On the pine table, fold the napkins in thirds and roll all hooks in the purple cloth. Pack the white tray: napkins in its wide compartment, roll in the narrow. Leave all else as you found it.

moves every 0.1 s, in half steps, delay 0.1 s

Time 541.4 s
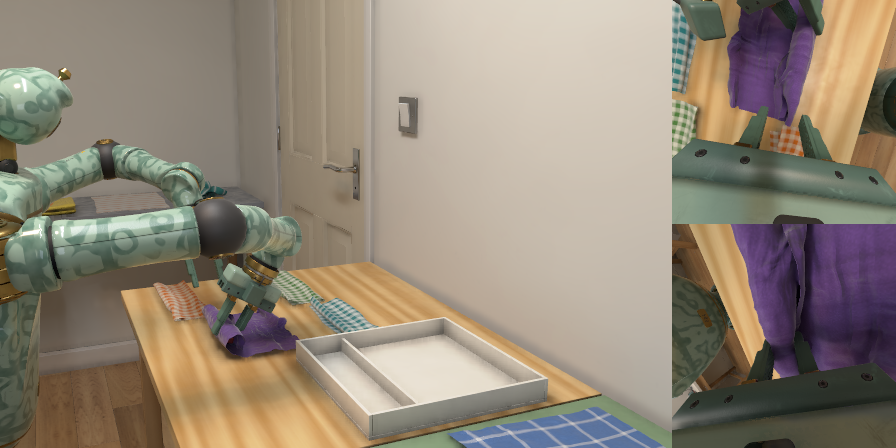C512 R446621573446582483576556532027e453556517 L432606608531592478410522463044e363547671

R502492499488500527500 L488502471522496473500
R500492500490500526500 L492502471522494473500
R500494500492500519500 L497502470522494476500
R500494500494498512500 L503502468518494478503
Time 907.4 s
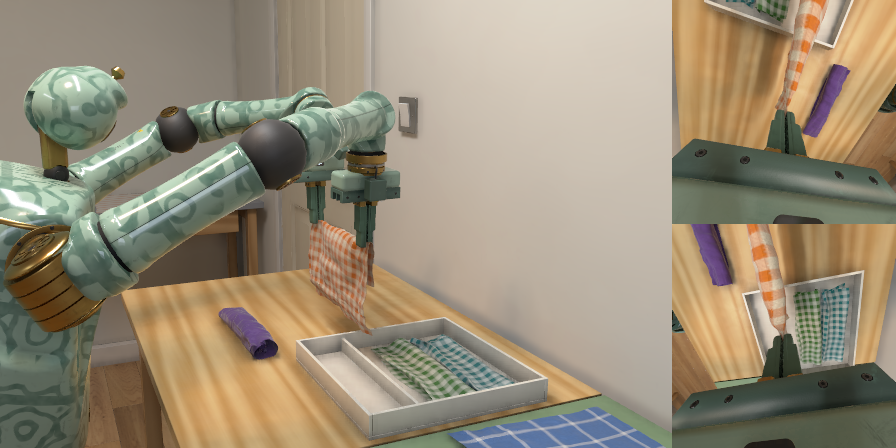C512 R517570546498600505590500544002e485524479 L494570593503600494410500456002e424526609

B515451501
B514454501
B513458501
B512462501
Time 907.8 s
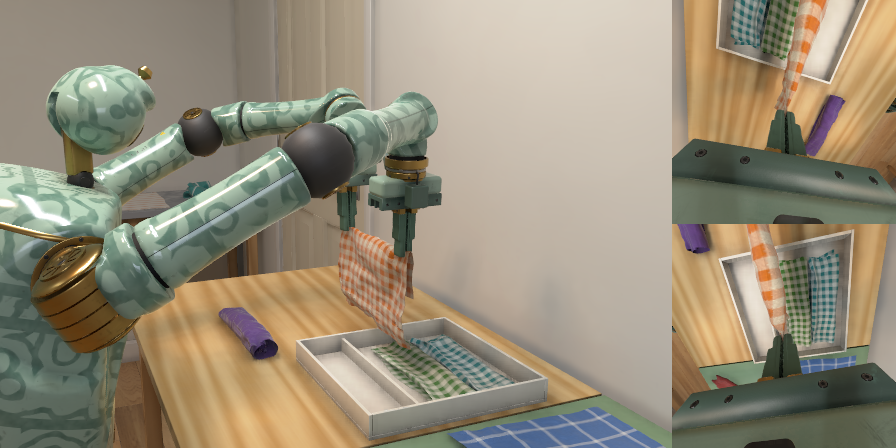C512 R531570530498600505590500544002e499524464 L508570577503600494410500456002e438526594

B511465501
B509469501
B508474500
B507479500
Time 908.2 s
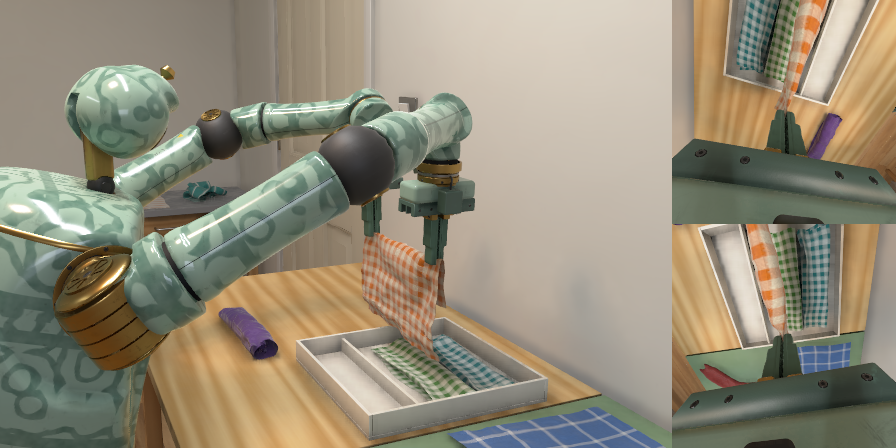C512 R541570519498600505590500544002e508524454 L518570566503600494410500456002e447526584

B505484500
B503489500
B502494500
hold
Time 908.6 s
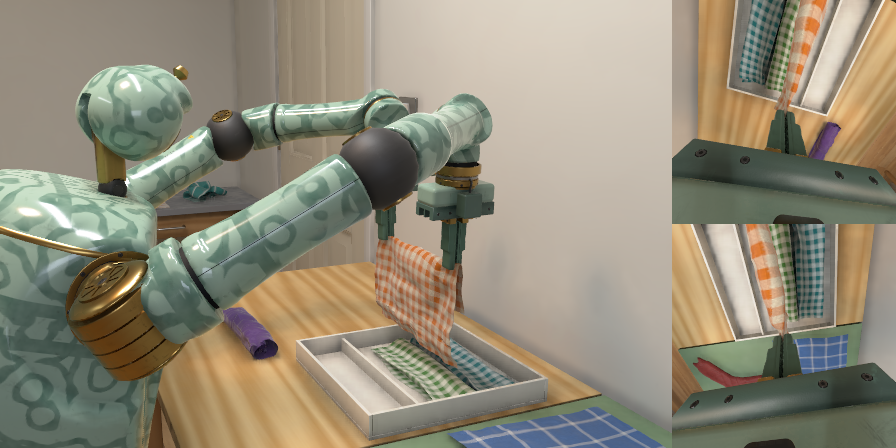C512 R545570515498600505590500544002e512524450 L522570562503600494410500456002e451526580

hold
hold
hold
hold
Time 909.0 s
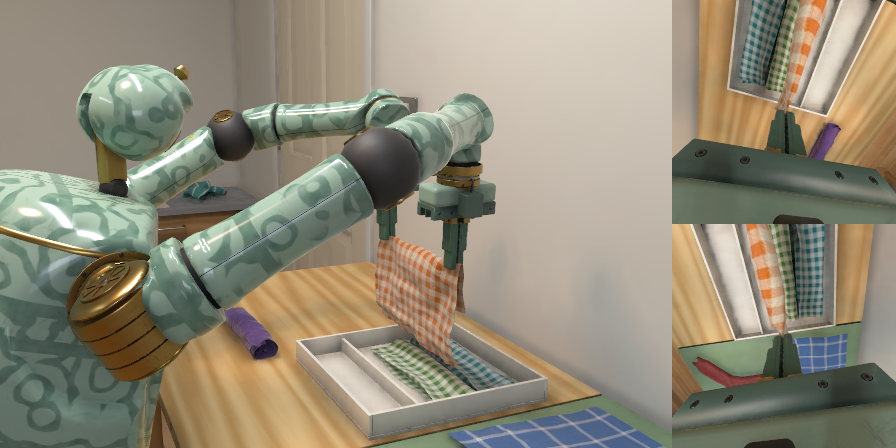C512 R545570515498600505590500544002e512524450 L522570562503600494410500456002e451526580

hold
hold
hold
R511508501502502496500 L515508503502502496500
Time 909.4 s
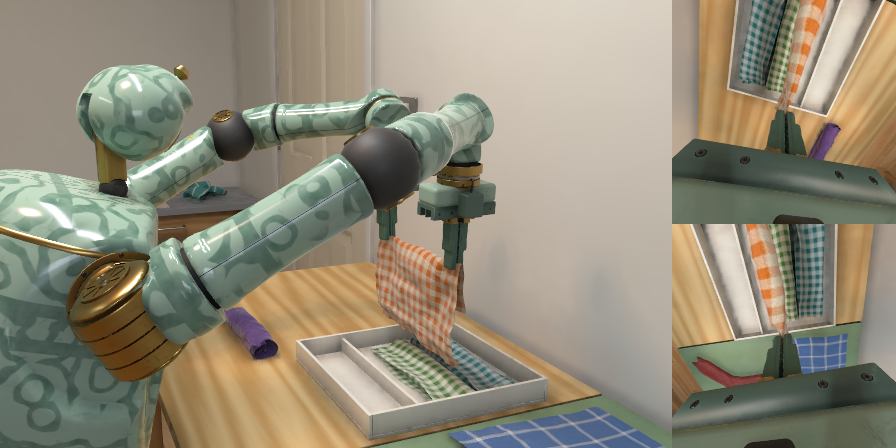C512 R545570515498600505590500544002e512524450 L522570562503600494410500456002e451526580

R524516504502504493500 L532516508502504493500
R529520505504506495500 L537522509504506495500
R525520503504504495500 L533520507504504495500
R518520501504504495500 L525520503504504495500
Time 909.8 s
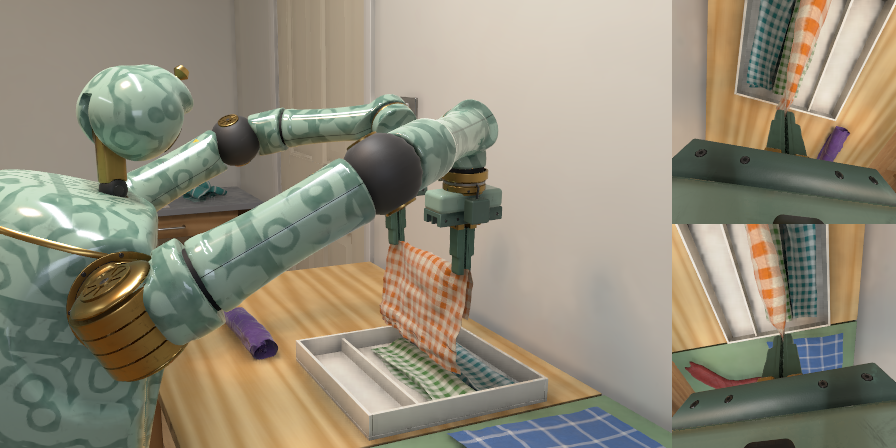C512 R550574516501600507591496541002e513527450 L529574563506600496409504459002e455530577

R513518500 L518518504502504496500
R507520502500502497500 L512518503
R504520502 L507520502500500497500
R499518498500500500500 L499518498
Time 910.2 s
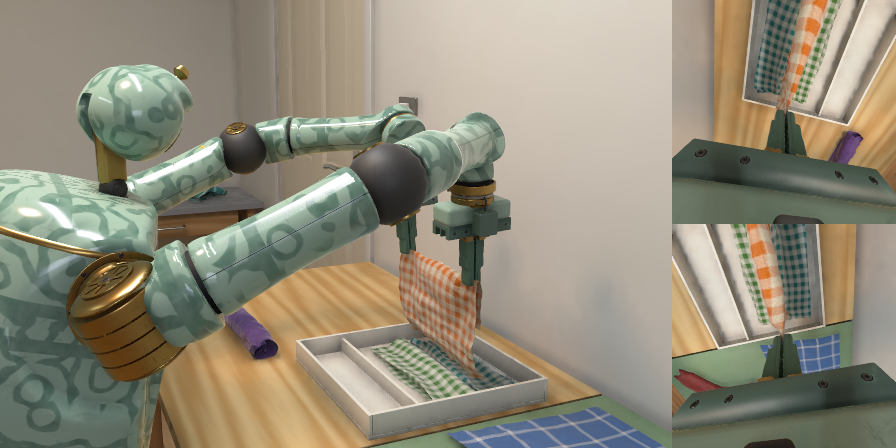C512 R553578516504600507592493540002e515529450 L533578564508600497408506460002e457533576

R494516495500500503500 L492518496498500501500
R488518494498500504500 L488518494498500504500
R485518494498500507500 L485518494498500507500
R481518492496500508500 L481518492496500508500
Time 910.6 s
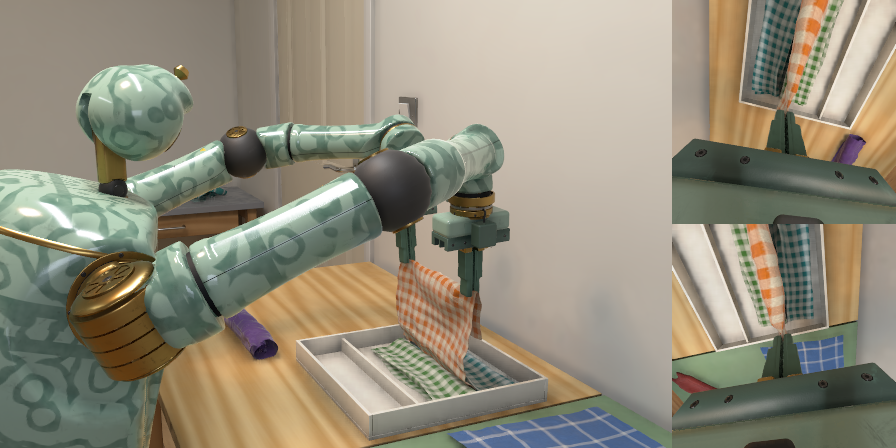C512 R552583515502600507592495540002e516531449 L531583563507600496408505460002e456534578

R477516490496500508500 L477518490496500508500
R473518488495500509500 L474518490496500511500
R470518488494500512500 L471518489494500512500
R469522486494500515500 L469522486494502512500
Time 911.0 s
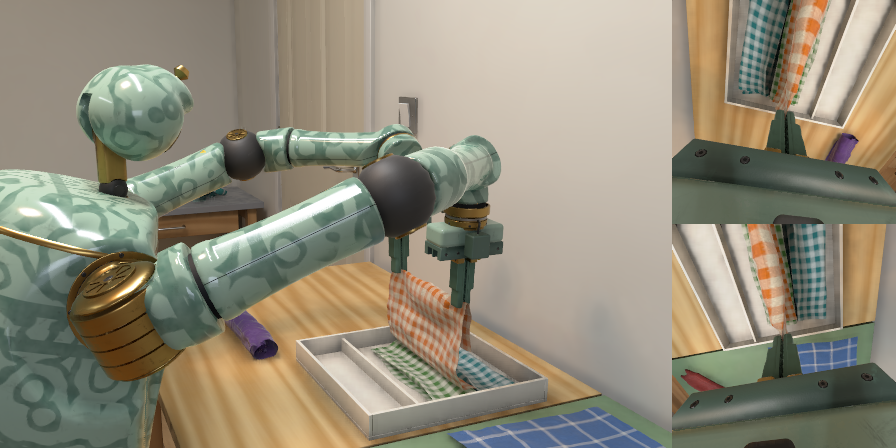C512 R547587513496600503592503540002e517532448 L527587562500600493408497460002e456536580

R469524486494500515500 L469524486493500513500
R469526486494500512500 L469526486493500513500
R472528486494500512500 L470526488494500512500
R473528488494500512500 L471528489496500511500
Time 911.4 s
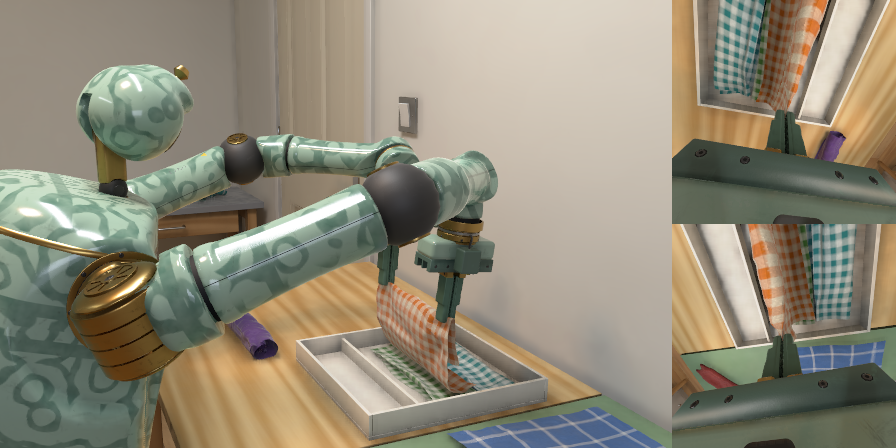C512 R541592511486599499591513539002e518535446 L520592559491599488409487461002e455538582

R474528490495500509500 L474530490496500511500
R477528490496500508500 L477530490496500511500
R479528489496500508500 L479526489495500509500
R483522491496500508500 L484522492
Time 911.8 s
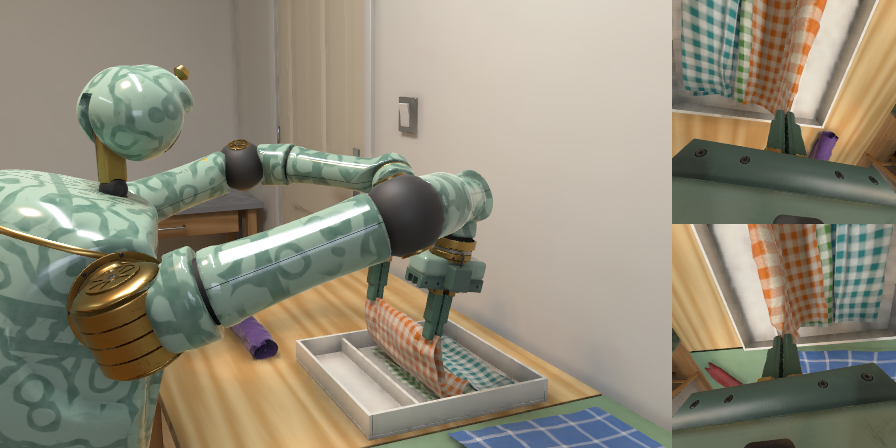C512 R536599509479598496590521539002e519538445 L515599557484597485410479461002e455542584

R488514497 L489514496498500504500
R493506498 L493506498
hold
hold
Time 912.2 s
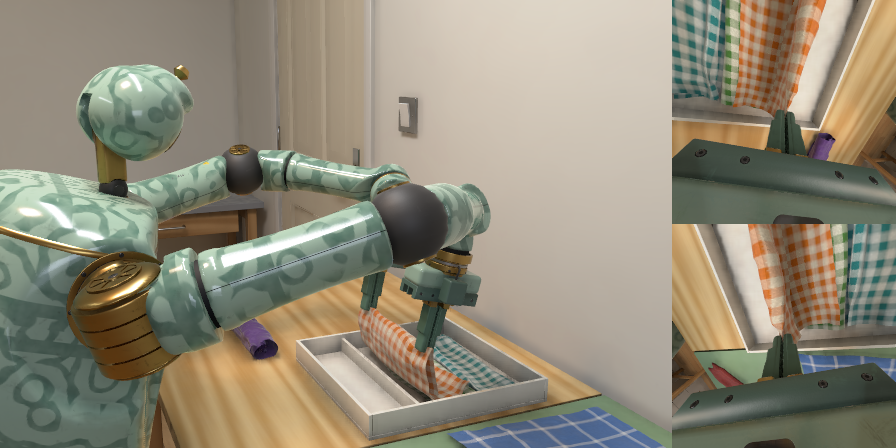C512 R534602508476597494589524538002e520539445 L514602556481597483411476462002e455543585

hold
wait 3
R493506498 L492500496
R489512496 L485502494
R489514496 L488504494
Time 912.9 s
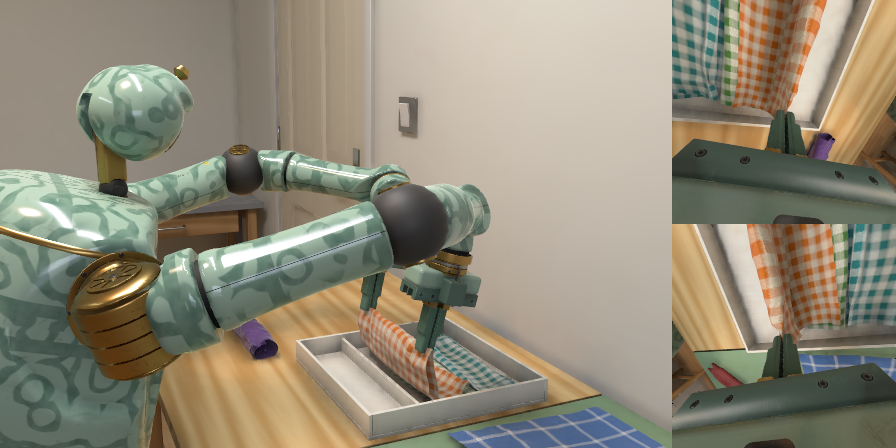C512 R533603507476597494589524538002e520540444 L513602555481597484411476462002e454543586

R492514496 L493506498
R499516498 L500510500
R504516502 L507512502
R509516505 L512514506
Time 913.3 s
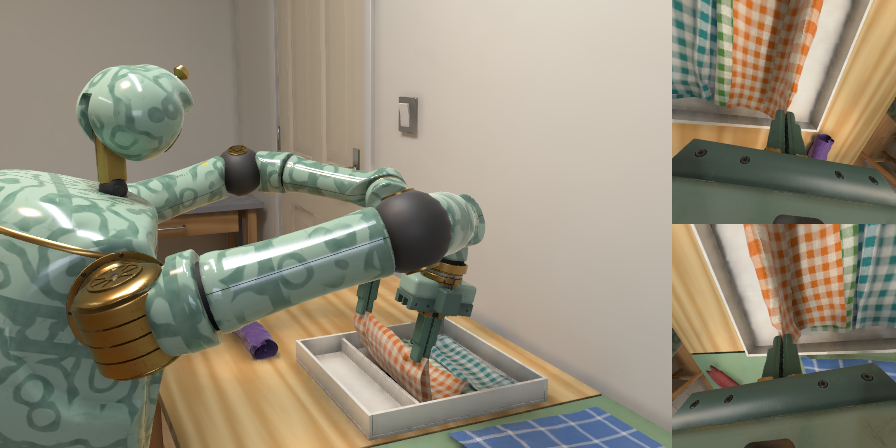C512 R533606507476597494589524538002e521542444 L512604555481597483411476462002e454544586

R512514506 L516516508
R515512506500500503500 L517516509498500501500
R517512509 L520516510500500503500
R520512510498500504500 L520516510498500504500
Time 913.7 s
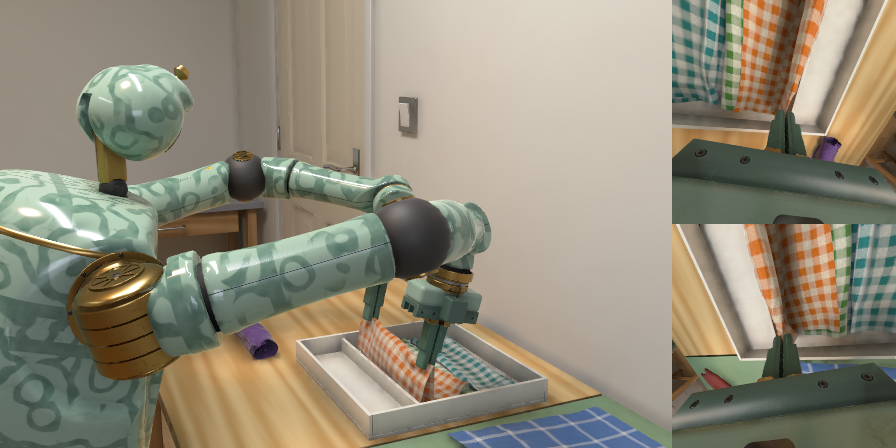C512 R536609508475597494589525538002e520545448 L516607557480596483411475462002e457547583

R523510510 L520516510498500504500
R524512512498500501500 L520518510
R523516513 L520518510
R520516510 L518518507
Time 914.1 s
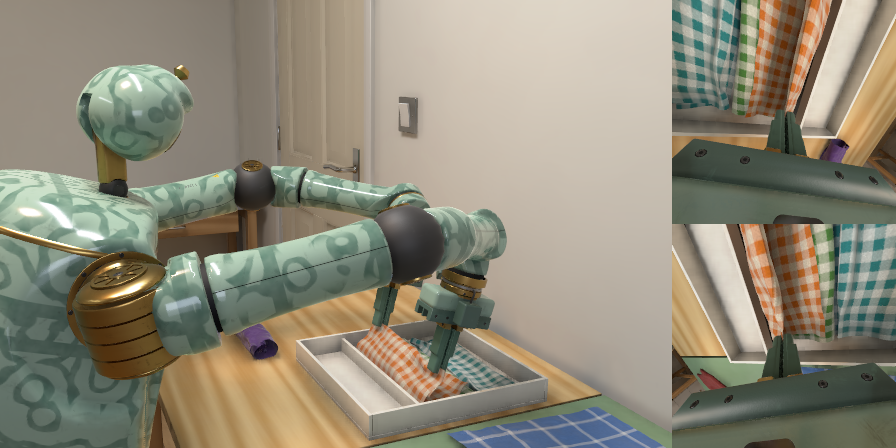C512 R541612511473596493588528538002e519548455 L520611559478596482412472462002e462551577

R516512508 L512514506
L507506502
L501502502
R499498498
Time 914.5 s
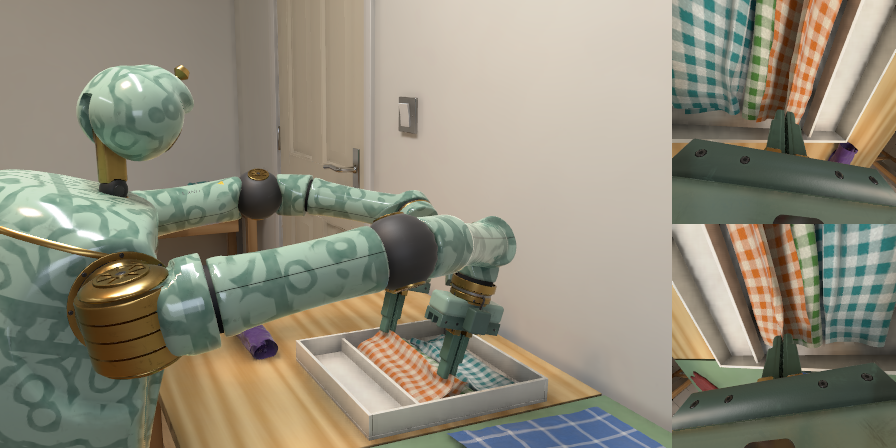C512 R544614512473596493588527538002e519550457 L523614560478596482412472462002e463553575

hold
hold
R500500500
R503502500 L503500500
R505504504 L504504502
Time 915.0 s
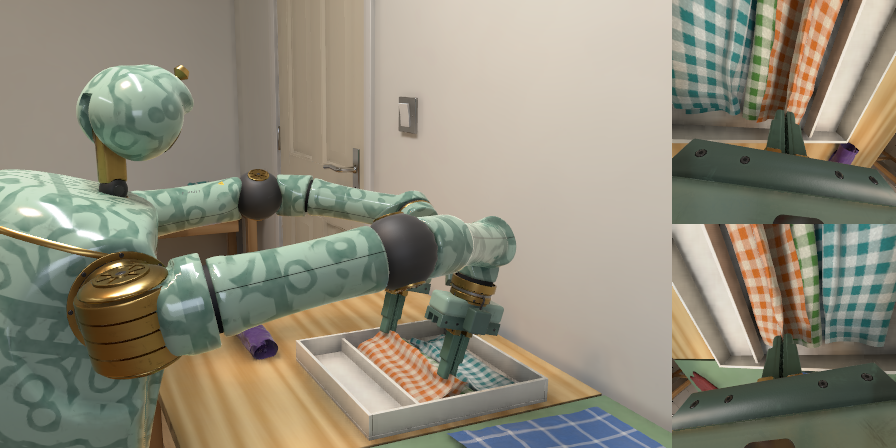C512 R544615512473596493588527538002e518551458 L523614561478596482412473462002e464553574

R506506505 L504508502502500499500
R508506504 L505508504
R507506502 L504506502
R507506502 L504506502
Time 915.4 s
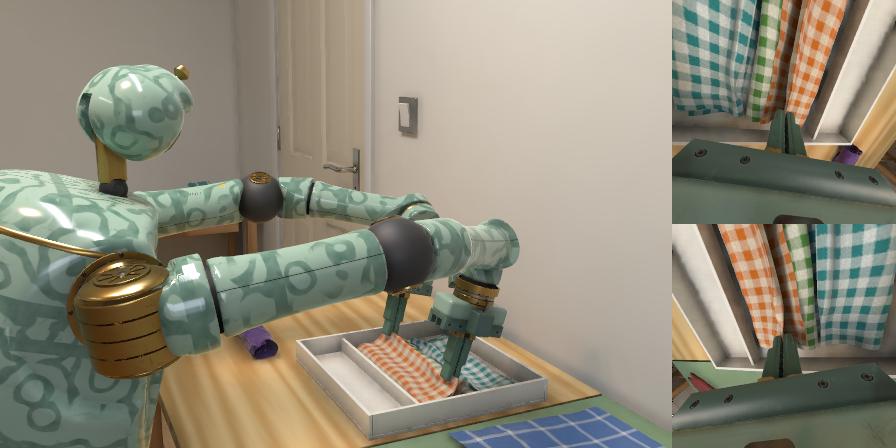C512 R546616513473596493588527538002e518552460 L524616561479596483411473462002e464555573

R505506504 L504508502500500497500
R505506504 L504508502
R505506504 L504508502
R505508504 L506508501
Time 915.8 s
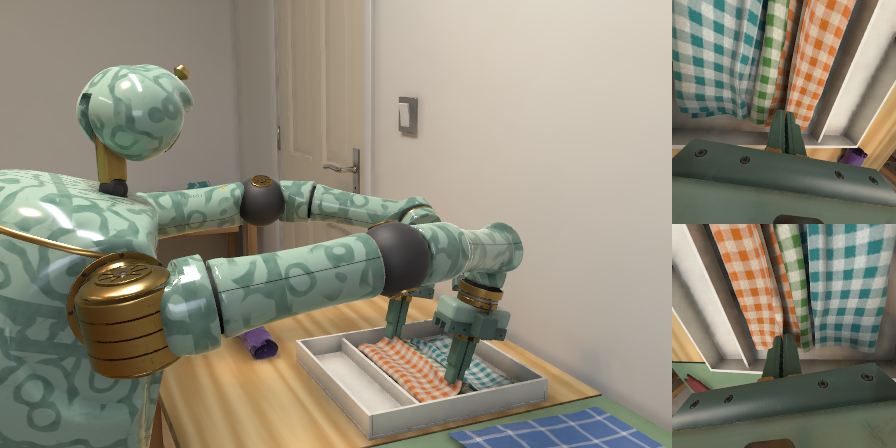C512 R547618514473596493588527538002e517554463 L525618562480596483411474462002e465556572

R507508502 L504508502502500499500
R506508501 L504508502
R504508502 L504508502
R504508502 L503508500500500497500
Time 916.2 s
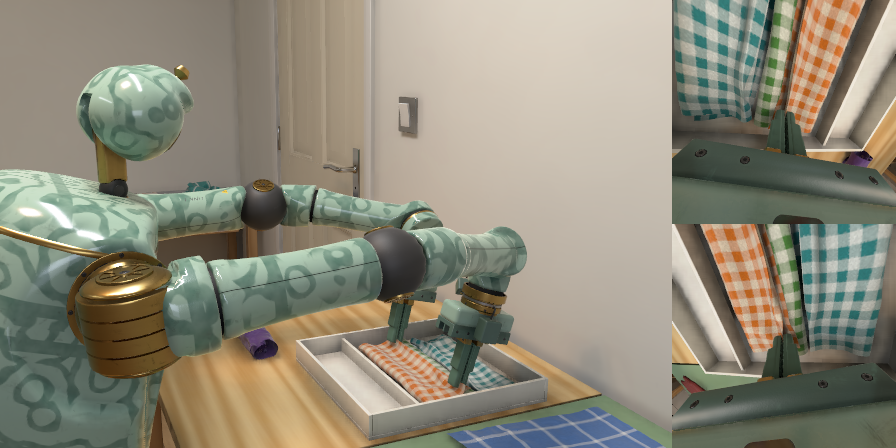C512 R549620515473596493588527538002e516557465 L527620562480597483411475462002e466558570

R504506502 L501506502
R501504502 L501502502
hold
hold
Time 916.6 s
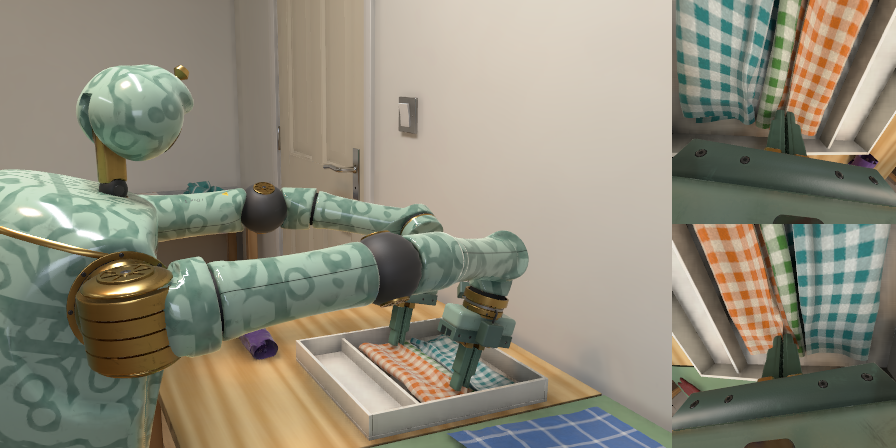C512 R549621515474596493588527538002e515558467 L527621563481597483411476462002e466559570

hold
R499498498500500500510 L497498500500500500509
R499498498500500500509
hold
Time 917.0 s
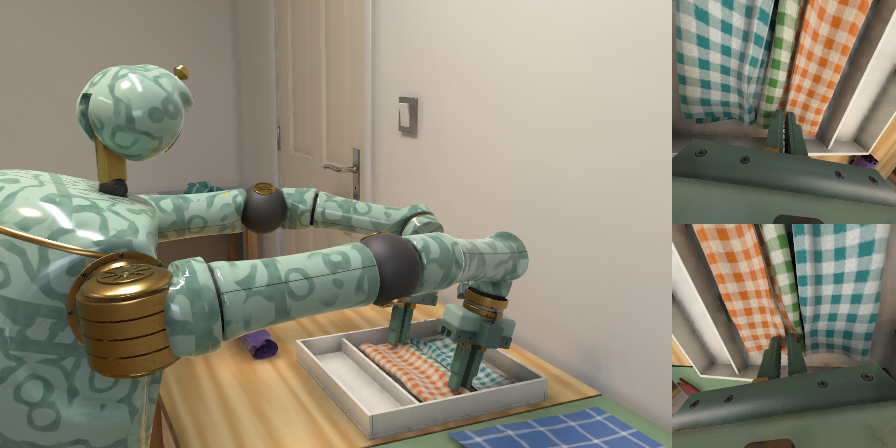C512 R549621515474596493588527538011e515558467 L527621563481597483411476462011e466559571

hold
R499498498500500500505 L499498498500500500505
hold
hold
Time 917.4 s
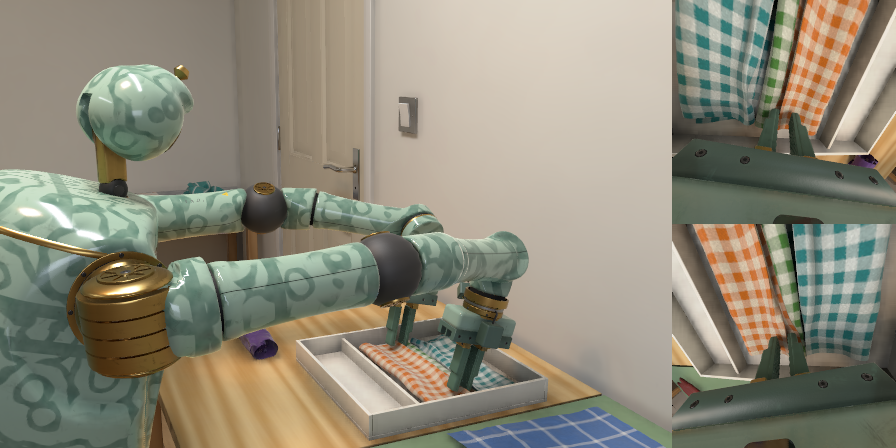C512 R549621515473596493588527538016e515558466 L527621562481597483411476462016e466559571

R498498501
hold
hold
R499498498
hold
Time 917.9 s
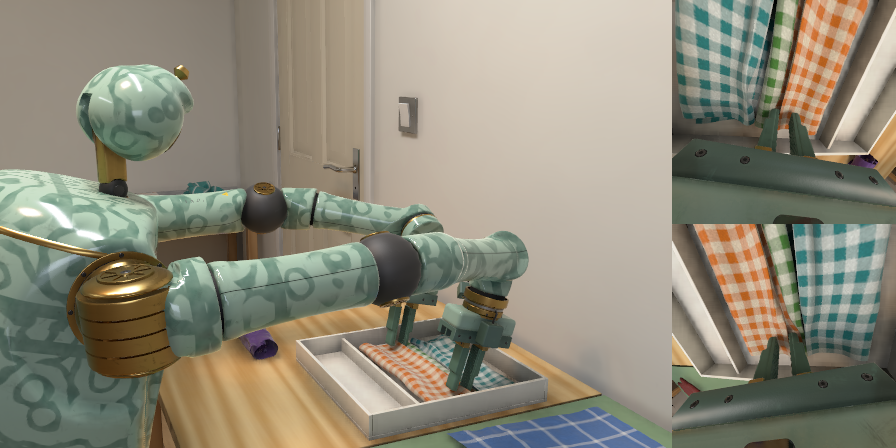C512 R549621515473596493588527538016e515558467 L527621562481597483411476462016e466559571

hold
hold
L500496500
R500496500 L500494500
R501492502502500499500 L500492500502500499500
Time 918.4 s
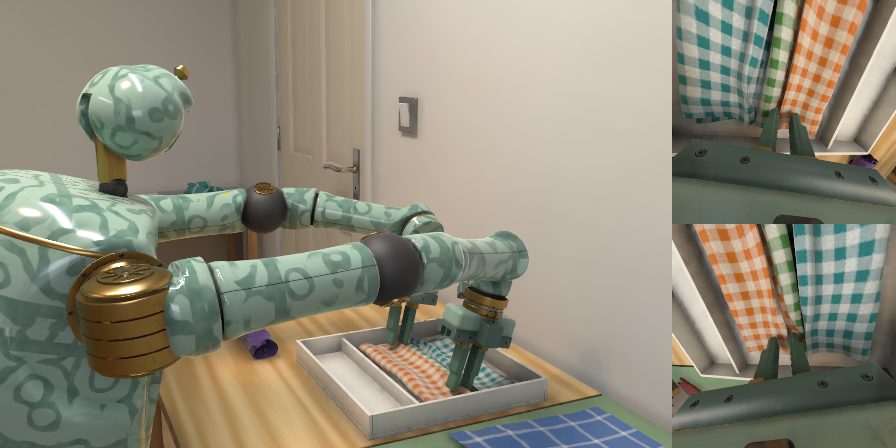C512 R549621515473596493588527538016e515558467 L527621562481597483411476462016e466558570

R501486502502500496500 L501488502502500496500
R503482500504500495500 L504482502504500495500
R504476502504500492500 L504478502502500493500
R506476501504500492500 L504474502502500493500
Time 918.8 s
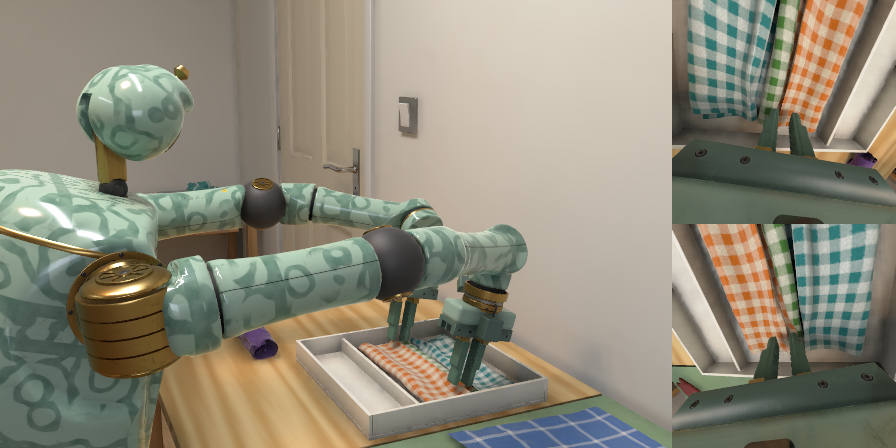C512 R550617515477597495589523539016e516555464 L528618563484598485410480461016e465556572

R504474502504500492500 L502474503502500493500
R501474502504500492500 L502474499502500493500
R492474496504500492500 L494474495504500492500
R481472489504500492500 L481472492505500494500
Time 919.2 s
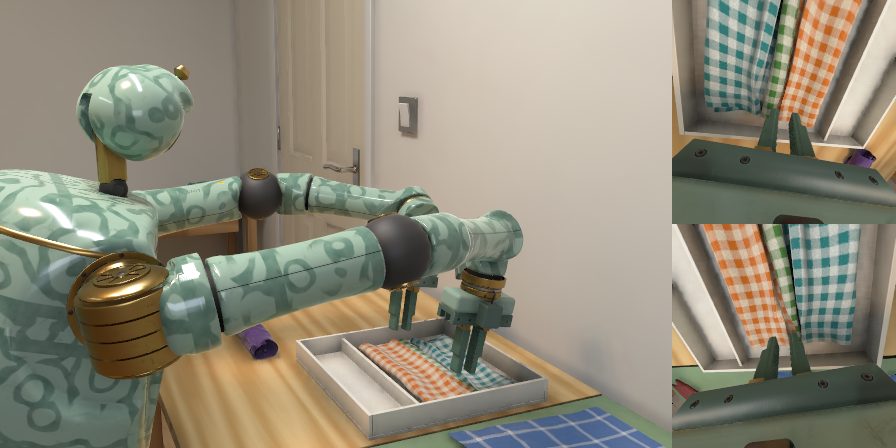C512 R550612515483598497590517539016e518550459 L528612563490599487409485461016e462551576

R465470484504500492500 L465470484505500494500
R449468476504498492500 L449468476502498493500
R436466469505498491500 L434466470502498493500
R427464465505498491500 L426466466504498492500
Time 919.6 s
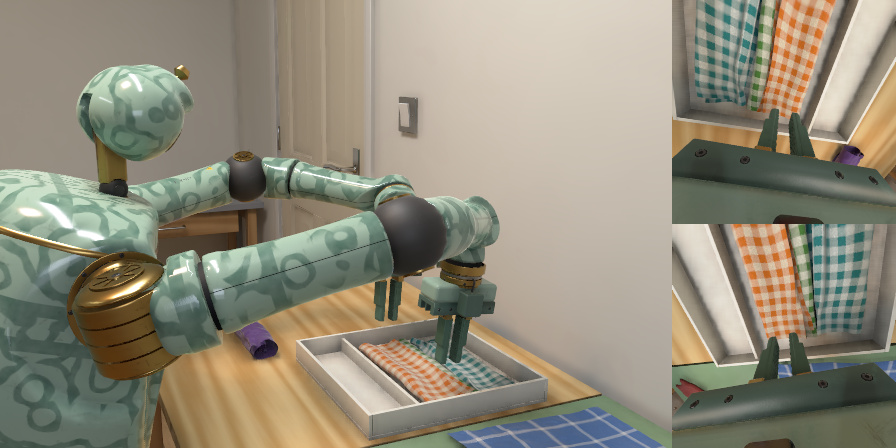C512 R541606511490599500591509540016e520541445 L518606558495599490409492460016e453544587

R422466462505498494500 L423468463504498492500
R422468462504498495500 L421470463502498493500
R427472465504498495500 L427472465502498496500
R437476471502498493500e492474461 L436476469502498496500
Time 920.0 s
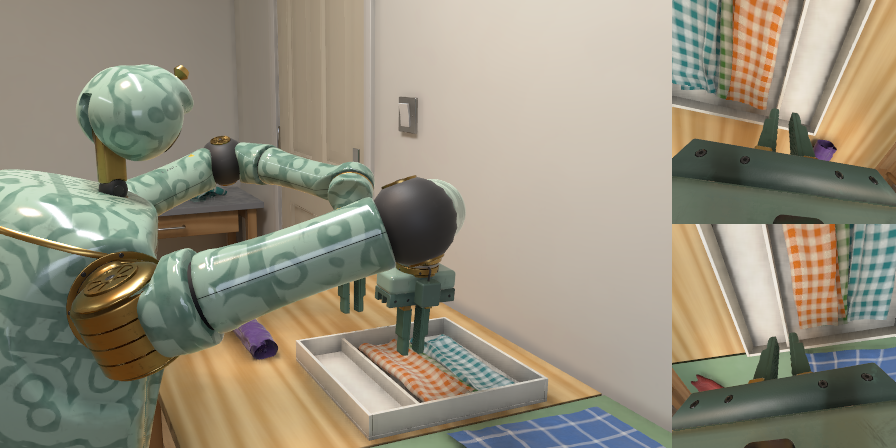C512 R525600503496600504591502542016e520535431 L503600551501600493409499458016e443538596

R452482477e492478473 L452482477e482486509
R467488483500498500500e494484482 L465488484500498500500e486492508
R483496491500500500500e497494490 L481496492e494500505
R495498496500500500500 L493496498500500500500
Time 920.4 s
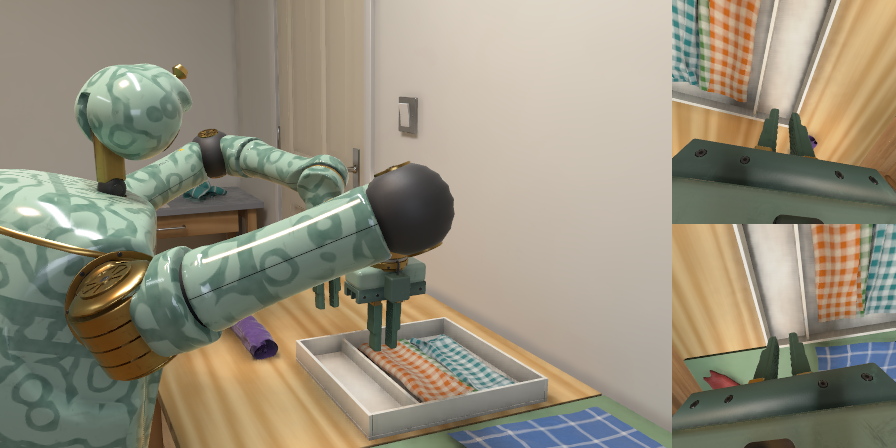C512 R517597500498600505591500542016e518531426 L495597547503600494410500457016e439536598

hold
hold
hold
B498502500
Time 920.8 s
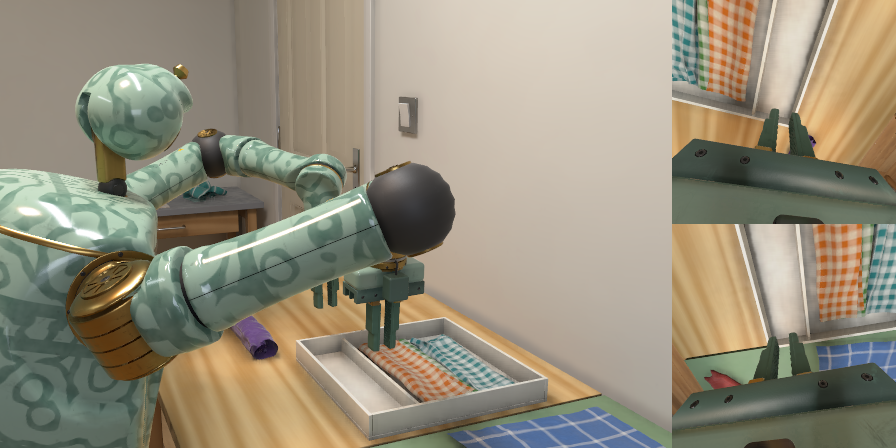C512 R517597500498600505590500543016e518531426 L495597547503600494410500457016e439536598

B491507500
B480516499
B470524499
B465529498
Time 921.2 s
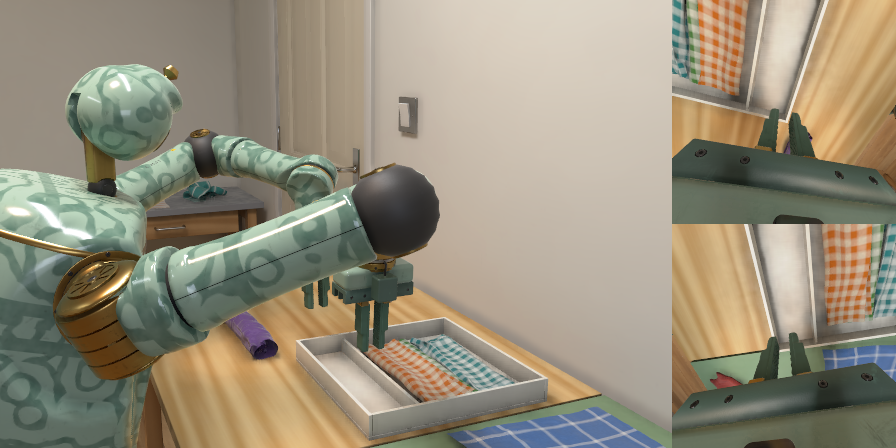C512 R509597502497600505591500542016e509531428 L486597549503600494409500458016e430536600

B465528499
B471523499
B482514500
B493505500
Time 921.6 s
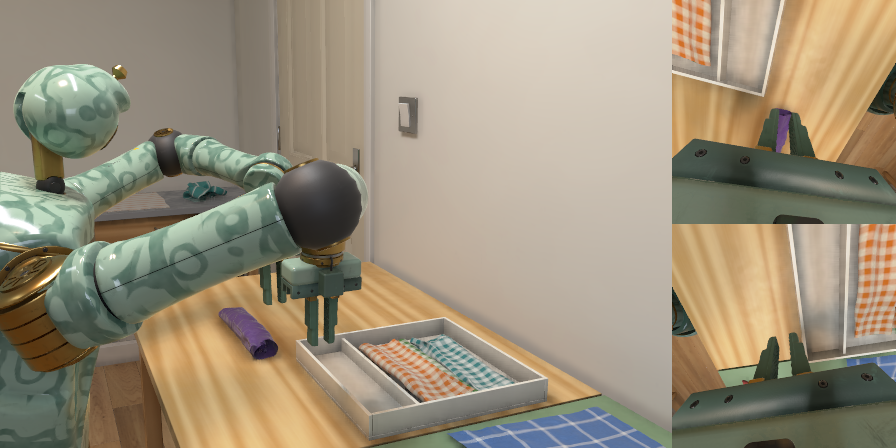C512 R492597505498600505591500542016e494531432 L470597553503600494409500458016e415536603

hold
hold
hold
L497498500
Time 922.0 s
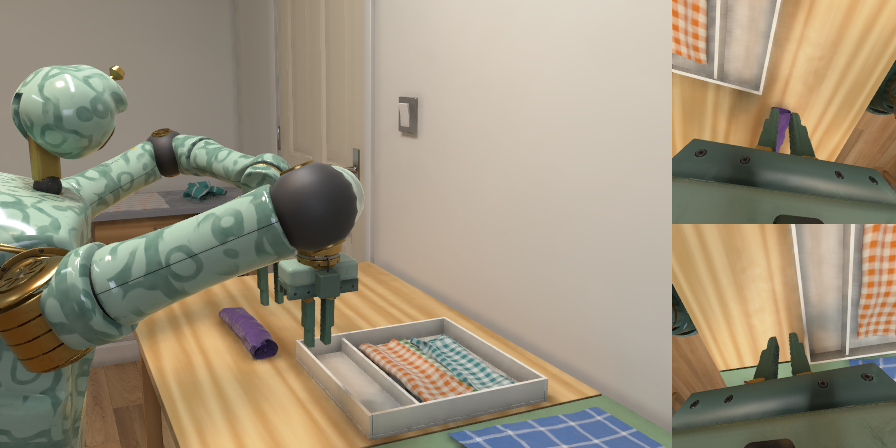C512 R493597505498600505591500542016e494531432 L471597553503600494409500458016e415536603

hold
hold
hold
R509488460499504498505 L489508521501500502511
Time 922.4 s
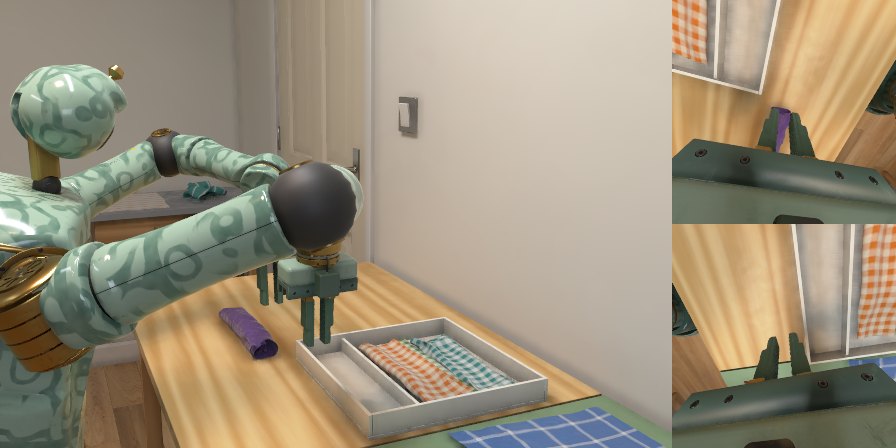C512 R493597505498600505591500542016e494531432 L471597552503600494409500458016e415536603

R522480420497508500509 L479518544503502500522
R525476402497508500500 L476522554503502500500
R525476402497508500505 L476522554504502502509
R524476403496508498500 L476522554504502502500
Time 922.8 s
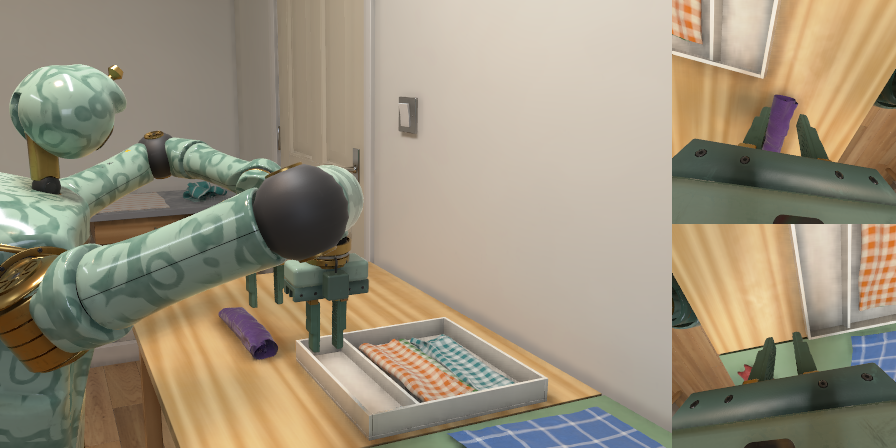C512 R498593487499600504593500537030e490530414 L466602563502600496409500459047e409539609

R523478406496508498503 L476520551504502502509
R521478413497508500500 L478518547
R520480418496508501503 L481518545503502500507
R519482427494508499500 L482516539503502500500
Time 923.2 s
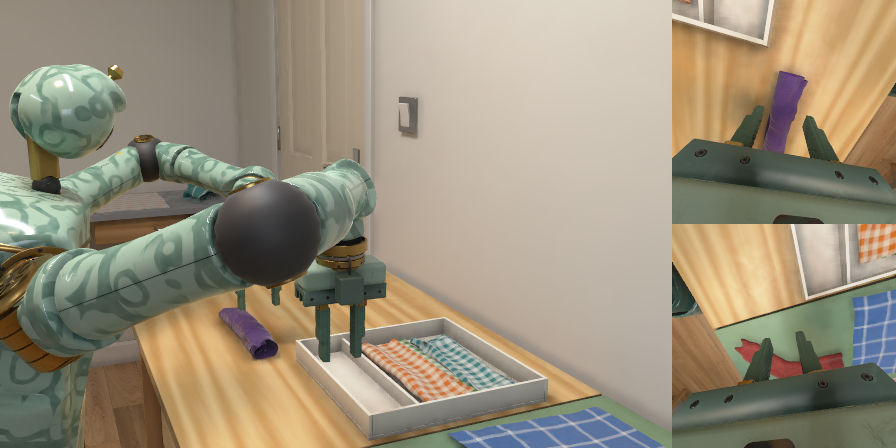C512 R503589468499600502595500532036e484532398 L462606573501600498408500460063e401541613

R517484434496506498500 L483514536504502502505
R514486443497506500500e481520459 L486512531
R512488450497504500504e487526467 L488510527501500502503
R511490461497504500500e490518477 L490508523
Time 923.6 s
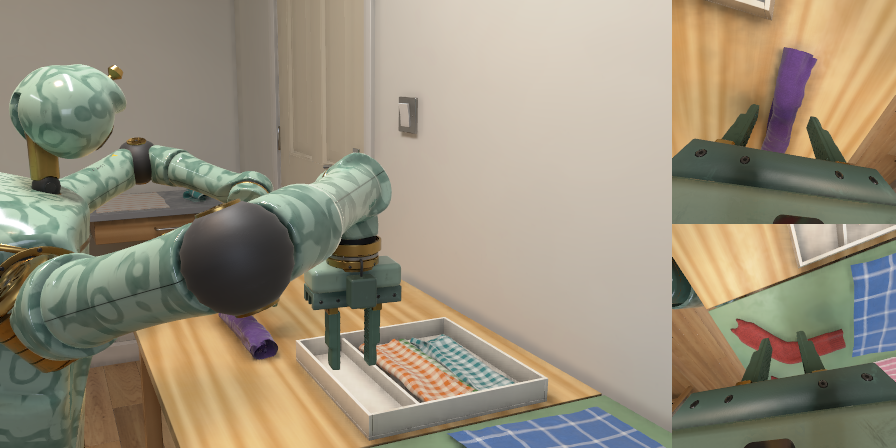C512 R506586456500600501596500528040e480536389 L459609580500600499408500461071e397542615

R508490471e491512482 L492506516
R504492479499502498500 L493504511
R502498486 L495502506503500500500
R501498494
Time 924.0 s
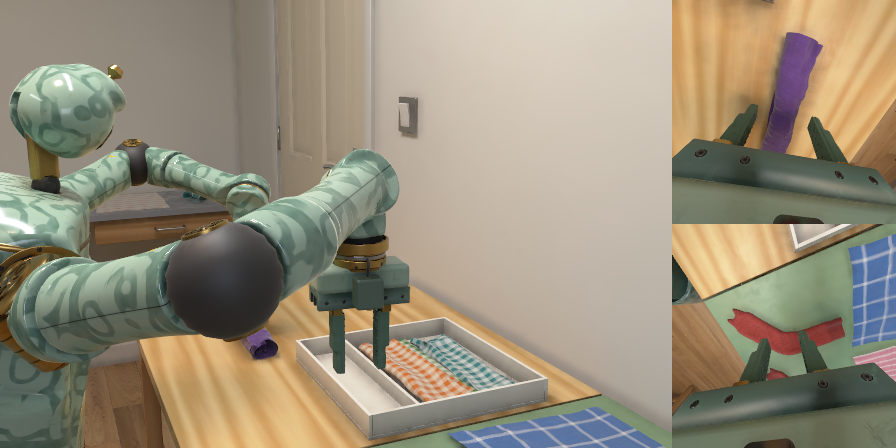C512 R507585451500600500596500527040e478538386 L458610583500600500408500461071e395543616

R500498497
hold
hold
hold
L500514500
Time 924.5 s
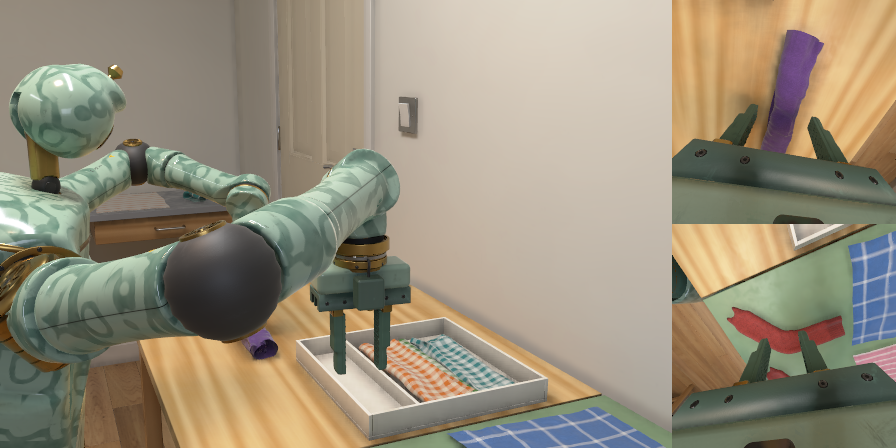C512 R507585451500600500596500527040e478538386 L458610583500600500408500461071e395543616

L497526500500500500497
L496534501
L496532501499500498497
L496532501
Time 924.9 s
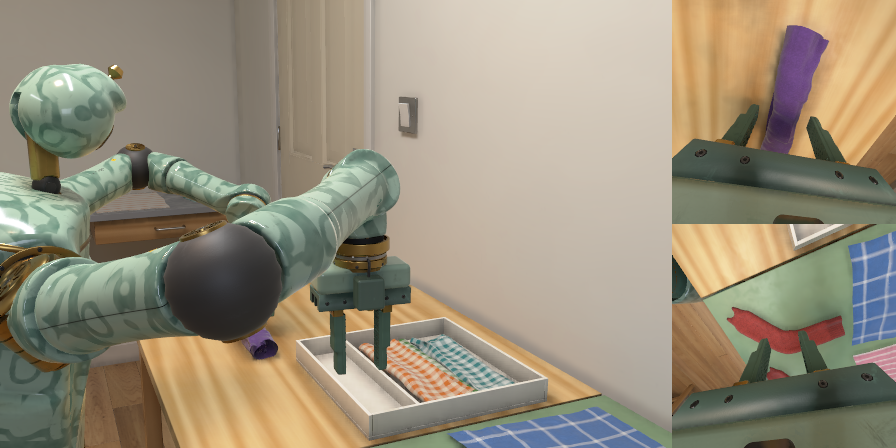C512 R507585451500600500596500527040e478538386 L457617583500600500408500461066e396546617

L497530500
L497520500
hold
hold
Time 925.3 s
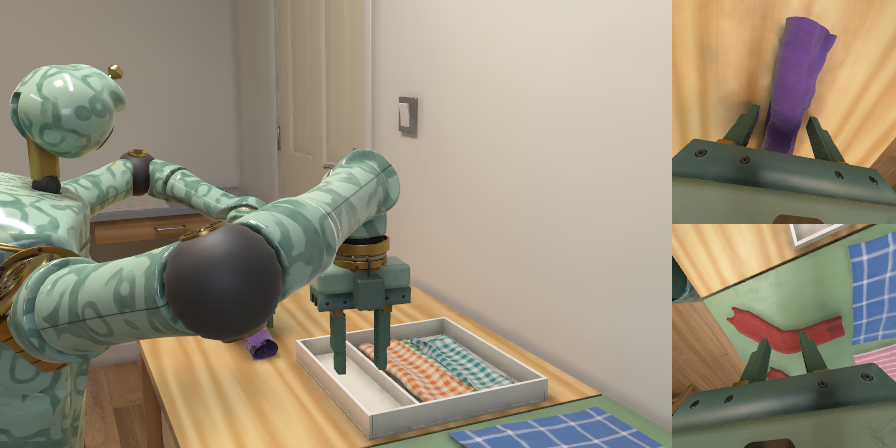C512 R507585451500600500596500527040e478538386 L457621583500600500408500461066e396548617

hold
L499500498
L499506498
L500510500
L500510500
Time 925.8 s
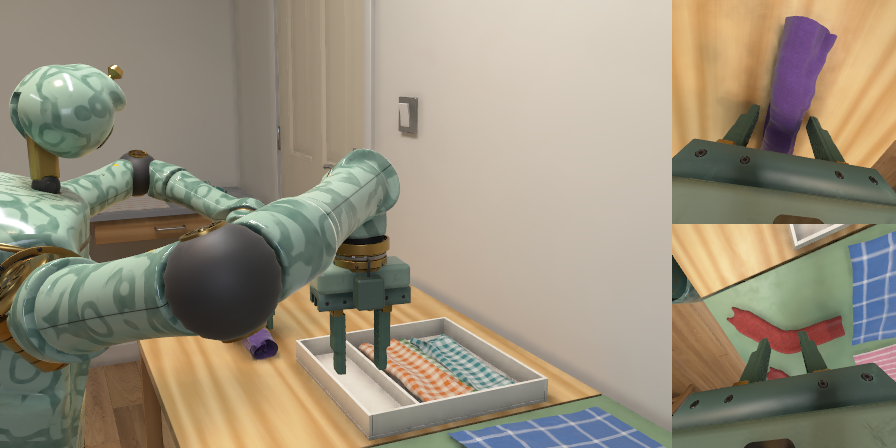C512 R507585451500600500596500527040e478538386 L457622583500600500408500461066e396549617

L499510498
L497510500
L497510500
L500510500
